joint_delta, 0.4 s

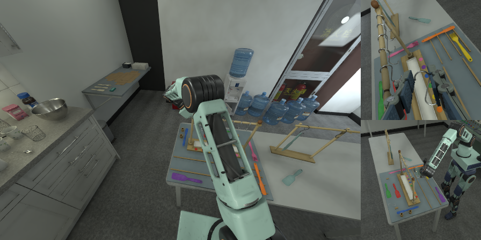R joints -28 50 2 74 -43 90 -36, 549 85 1090, -3 -78 -63, -99 12 -11, 27. Torso joints 456. Base. Camera 2 150 1599, 73 13 -67, 17 -98 0

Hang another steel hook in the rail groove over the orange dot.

R483541484417473556464498 B500500500
